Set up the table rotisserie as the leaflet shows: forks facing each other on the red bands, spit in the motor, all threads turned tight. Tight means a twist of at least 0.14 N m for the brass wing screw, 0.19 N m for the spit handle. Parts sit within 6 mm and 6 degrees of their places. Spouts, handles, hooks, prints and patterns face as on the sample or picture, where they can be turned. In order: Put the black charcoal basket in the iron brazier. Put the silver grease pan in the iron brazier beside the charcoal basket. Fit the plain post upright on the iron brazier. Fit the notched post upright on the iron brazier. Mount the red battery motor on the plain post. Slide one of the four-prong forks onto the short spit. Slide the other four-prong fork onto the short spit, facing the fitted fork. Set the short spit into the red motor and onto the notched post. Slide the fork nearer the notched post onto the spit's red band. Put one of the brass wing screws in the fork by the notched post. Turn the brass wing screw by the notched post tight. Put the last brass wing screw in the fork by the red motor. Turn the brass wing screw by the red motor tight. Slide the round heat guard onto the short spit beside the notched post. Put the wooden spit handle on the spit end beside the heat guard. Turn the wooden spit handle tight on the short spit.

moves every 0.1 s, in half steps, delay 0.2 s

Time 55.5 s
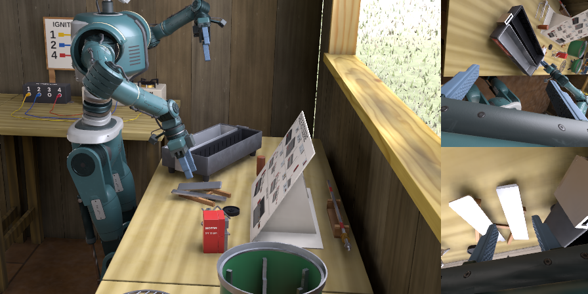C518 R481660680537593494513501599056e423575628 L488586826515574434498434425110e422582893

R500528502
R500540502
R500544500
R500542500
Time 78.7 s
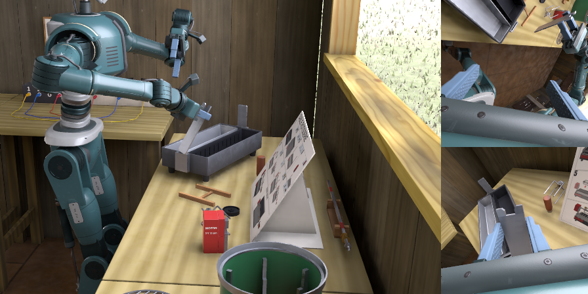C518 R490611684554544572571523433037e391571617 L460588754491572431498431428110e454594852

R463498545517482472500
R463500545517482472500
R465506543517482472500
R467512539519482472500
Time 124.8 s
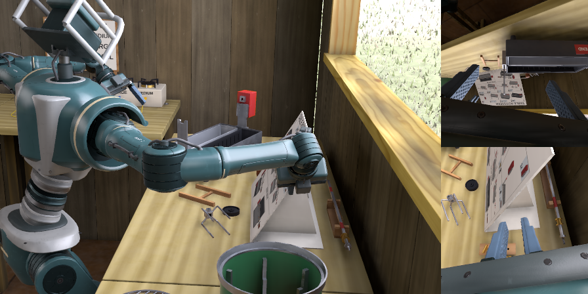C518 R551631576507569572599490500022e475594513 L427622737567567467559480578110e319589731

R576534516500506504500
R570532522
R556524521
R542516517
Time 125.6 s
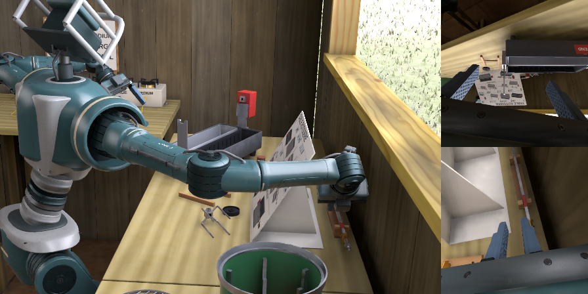C518 R575641580509570571600495493022e496604530 L427622737567567467559480578110e319589731

R500502502
R506506510
R511514522
R517522538e521506525
R521528549e521506531
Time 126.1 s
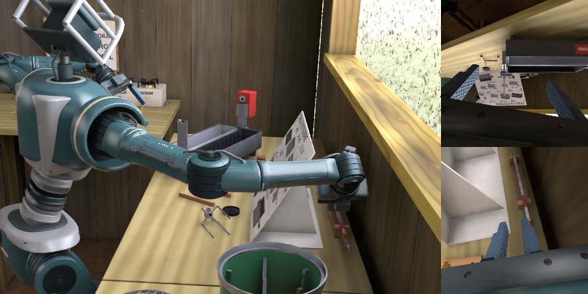C518 R575642581509570571600495493022e496604530 L427622737567567467559480578110e319589731

R525528555
R523530553
R519528550
R517526548
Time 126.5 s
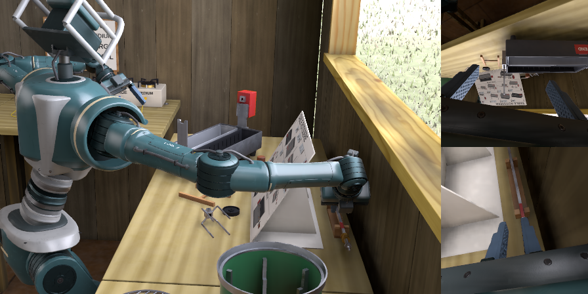C518 R580647590509570571600495493022e501606537 L427622737567567467559480578110e319589731

R513524546
R511524544
R509524542
R509524540
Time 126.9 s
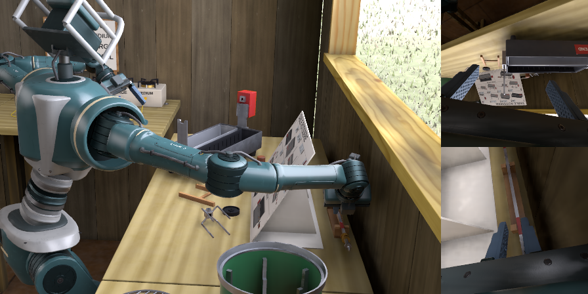C518 R583653601509570571600495493022e505609544 L427622737567567467559480578110e319589731

R507526530
R506530520
R502530510
R500528506
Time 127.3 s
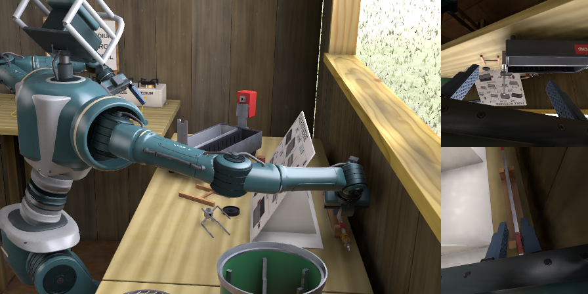C518 R585658609509570571600495493022e508612551 L427622737567567467559480578110e319589731

R500528502
R500528502
R500518502
hold
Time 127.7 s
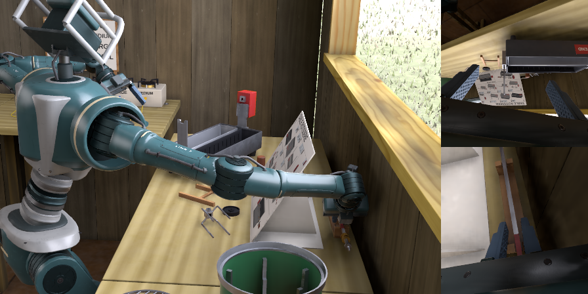C518 R586664610509570571600495492022e508614553 L427622737567567467559480578110e319589731

hold
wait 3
R502498500
hold
hold
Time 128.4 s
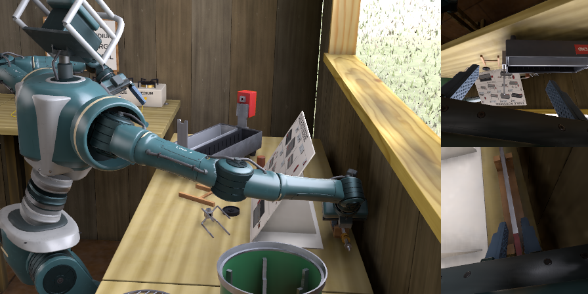C518 R586666611509570571600494492022e508616554 L427622737567567467559480578110e319589731

hold
R500500500500500500478
hold
hold
hold
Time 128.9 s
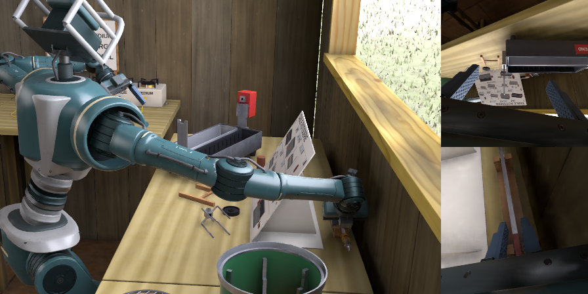C518 R586666611509570571600494492018e509615554 L427622737567567467559480578110e319589731

hold
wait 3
R500484500
R498466498
R496454492
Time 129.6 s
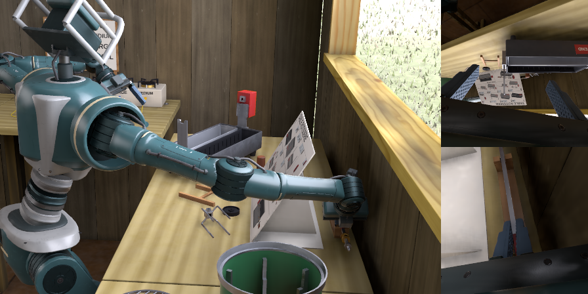C518 R586666611509570571600495493007e509615554 L427622737567567467559480578110e319589731

R494452482
R493458466
R491462454
R489466448
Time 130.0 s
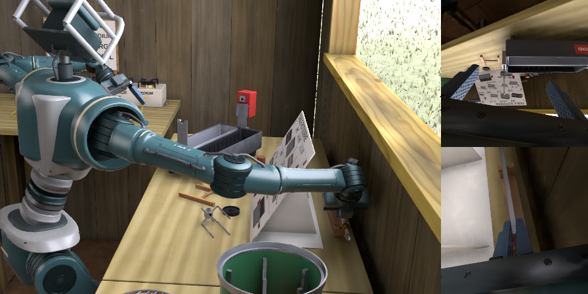C518 R585657608509570570600494493007e508612550 L427622737567567467559480578110e319589731

R489466448
R485468446
R481468444502502500500
R475468443502504500500
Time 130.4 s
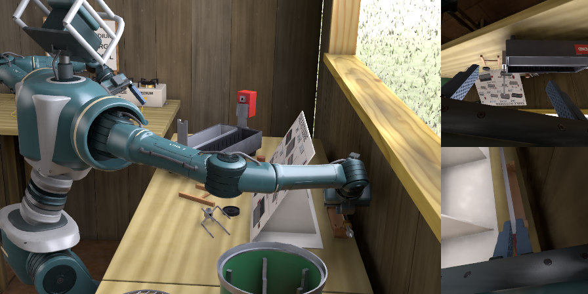C518 R583650597509570571600494493007e505609543 L427622737567567467559480578110e319589731

R473468443
R473466443500504500500
R473468445500504500500
R477474455502504500500
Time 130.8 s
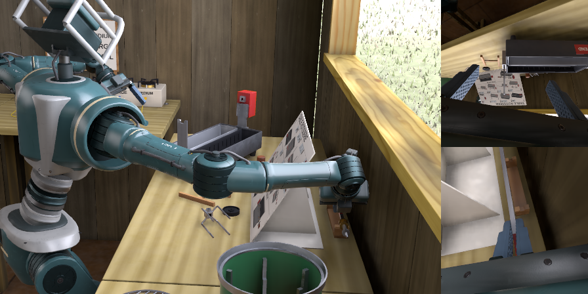C518 R577644585511570571599494490007e498605533 L427622737567567467559480578110e319589731

R485482468
R492490484
hold
hold
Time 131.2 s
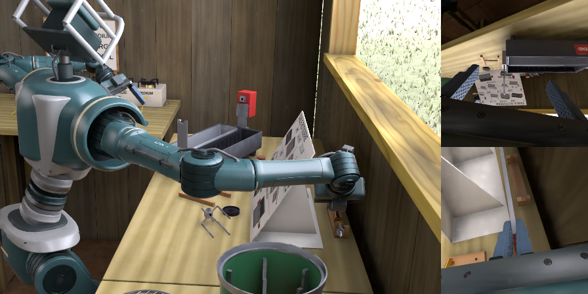C518 R574640577512570571599494488007e492602526 L427622737567567467559480578110e319589731

hold
R500498500
R500496500
R500490500e498488498 L500492500e500496500
R500478500e498476498 L500480500e500484500
R500462500e498466498 L498464500e500470500
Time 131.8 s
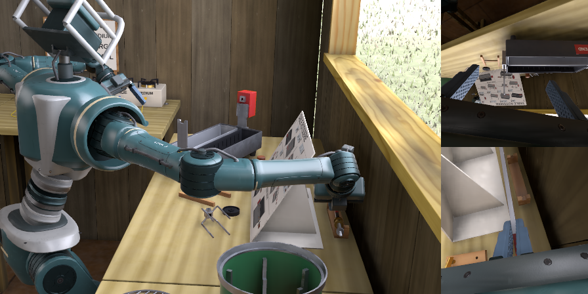C518 R573639576512570571599495488007e492602526 L427622737567567467559480578110e319589731

R498450500e498462498 L498454500e500464500
R500452500e498462498 L500454500e500462500
R500460500e498464498 L500464500e500464500
R500468500e498466500 L500468500e500466500
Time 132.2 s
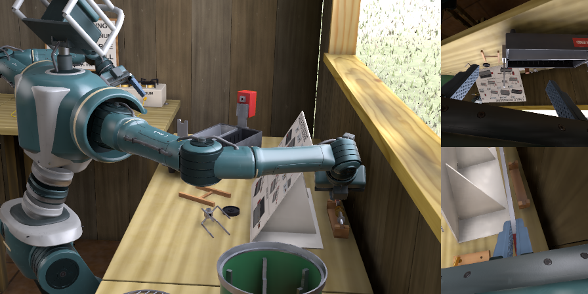C518 R573631576512570571599494488007e492595525 L427614737567567467559480578110e319584731

R500466500e498466498 L500466500e500466500
R500466500e498468498 L500466500e498466502
R500458500e498462498 L498462500e500464500
R500458500e498458498 L500460500e500460500
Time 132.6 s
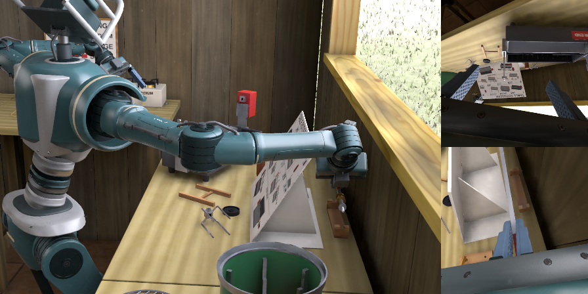C518 R573625576512570571599495488007e492588525 L427607737567567467559480578110e319576731

R500456500e498460498 L500462500e500460500
R500464500e498464498 L500466500e500462500
R500464500e498464498 L498464500e500464500
R500464500e498464498 L498466500e500464500
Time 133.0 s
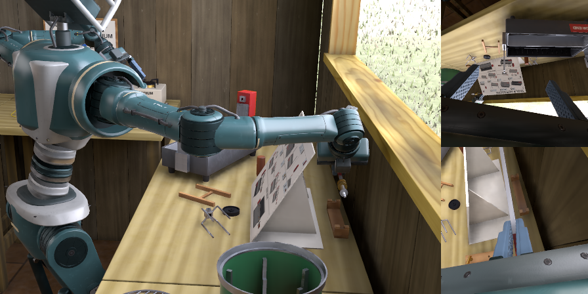C518 R573615576512570571599495488007e492580526 L427598737567567467559480578110e319568731

R498474500e498466498 L500476500e500462500
Re498478498 L500490500
R500496500
R500498500
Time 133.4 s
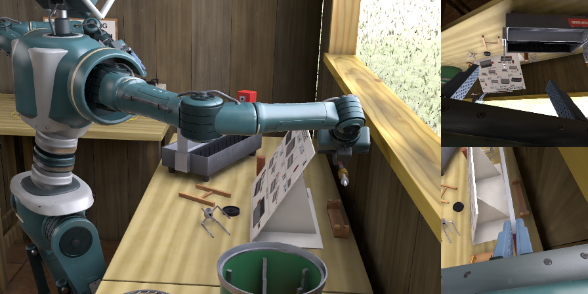C518 R573610576512570571599495488007e492572525 L427592737567567467559480578110e319561731

hold
hold
R500480500
R498460502
R486442512502498498500
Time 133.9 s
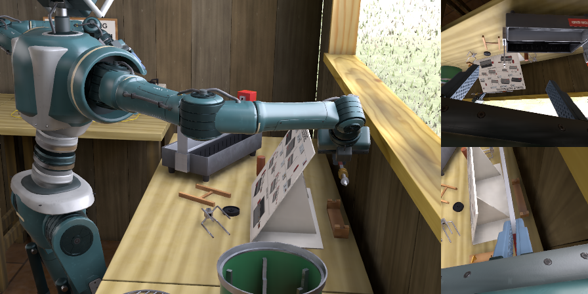C518 R573610576512570571599495488007e492571526 L427592737567567467559480578110e319559731

R469438523502492498500
R447456541502486498500
R427482556502480500500
R416496564502476500500
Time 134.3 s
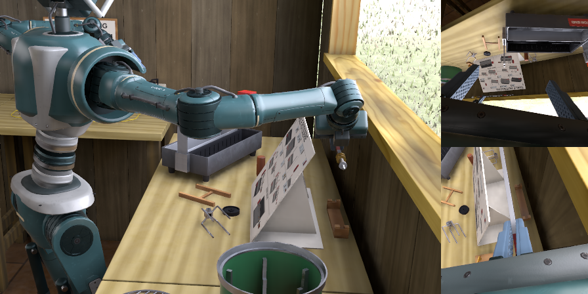C518 R570600578511570571599494490007e491570524 L427592737567567467559480578110e319559731

R416498564502476500500
R416496564502476500500
R416496562502476500500
R416498562502478498500
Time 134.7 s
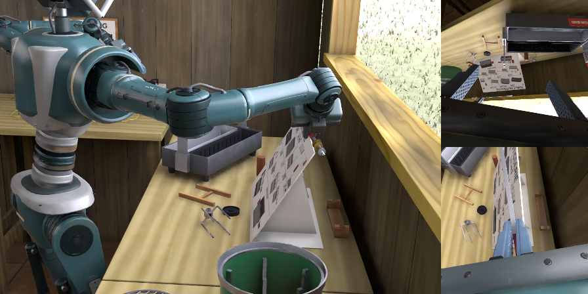C518 R554598591500570572600493506007e486568520 L427592737567567467559480578110e319559731

R418498562502478498500
R418496564502476500500
R418496564502476500500
R416498562502478500500
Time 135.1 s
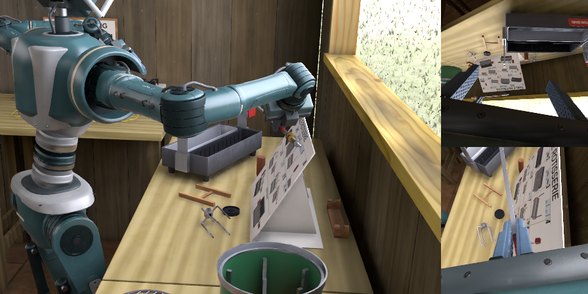C518 R536598604490570571597492522007e484568518 L427592737567567467559480578110e319559731

R416496562502478500500
R418496562502476500500
R418498562502476498500
R418498562502478498500
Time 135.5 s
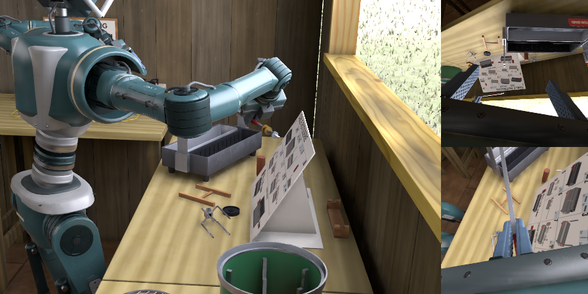C518 R518597618478570569592491538007e486568520 L427592737567567467559480578110e319559731

R421496560502478500500
R435496548502482500500
R453498535502486500500
R476498517 L500500500
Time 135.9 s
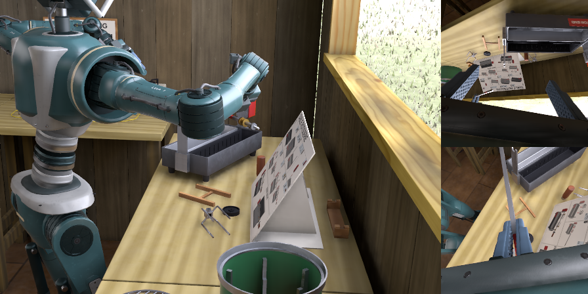C518 R503597629469570565585490551007e493571526 L427592737567567467559480578110e319559731

hold
hold
R500498500500500502500
hold
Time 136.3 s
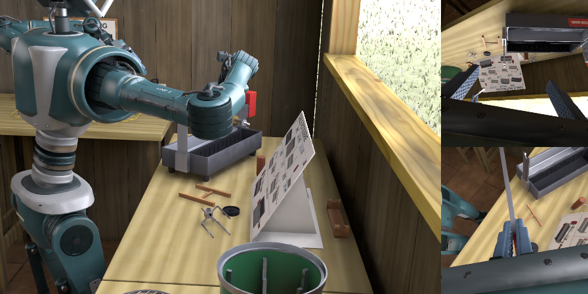C518 R495597635464570562581490558007e496572530 L427592737567567467559480578110e319559731

hold
hold
B500500495
B499500487
B498500476
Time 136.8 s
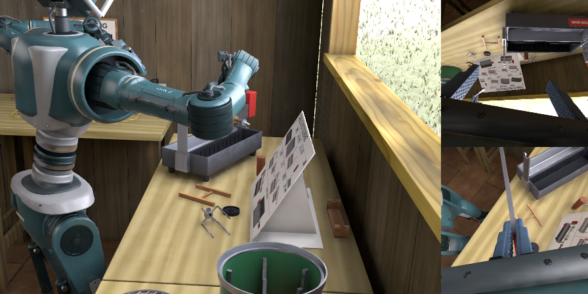C518 R495597636464570562581490558007e496572530 L427592737567567467559480578110e319559731

B498500467
B498501458
B497501450
B496501442
